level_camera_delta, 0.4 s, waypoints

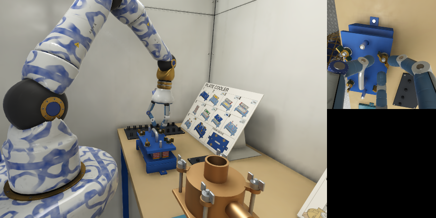R -7 257 749, -8 99 -6, 99 8 -8, 28, tips 0 -23 147, 18 11 147, -18 11 147. Base. Camera 1232, 1 25 97, 100 -2 0

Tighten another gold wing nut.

R477498492507410499499t500501500i500500500m500500500 B500500500
